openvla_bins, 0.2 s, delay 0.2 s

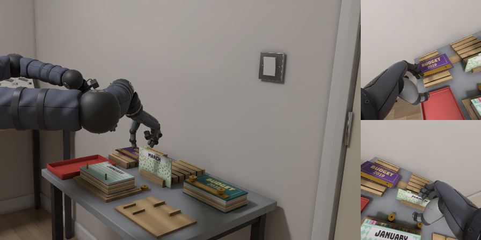R -125 79 1243, -16 91 37, 84 -8 54, 46, tips 15 16 124, 23 77 125, 6 77 126, -10 40 66, -21 39 60. L -283 34 1419, 12 99 7, -65 13 -74, 45, tips 15 -17 124, 23 -77 125, 6 -77 126, -10 -40 66, -21 -39 59. Base. Camera 482, 4 -98 -21

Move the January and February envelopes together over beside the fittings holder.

119 136 95 129 129 127 121 128 128 128 128 128 128 128 128 128 128 128 128 128 128 128 120 136 94 128 128 128 121 128 128 128 128 128 128 128 128 128 128 128 128 128 128 128 128 128 128
